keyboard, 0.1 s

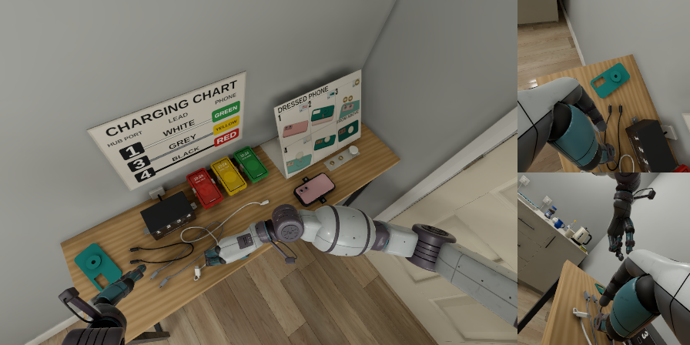R -58 843 183, -55 83 -8, -76 -54 -36, 5, tips 21 39 153, 24 75 155, 9 54 90. L -249 736 120, 30 57 77, 70 -67 23, 12, tips 21 -35 153, 23 -81 155, 9 -54 92. Base. Camera 926, 8 86 51, 100 -9 0

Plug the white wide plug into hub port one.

R> d2 r1 w1 z4 thumb 0 1 0 middle 0 0 1 L> x1
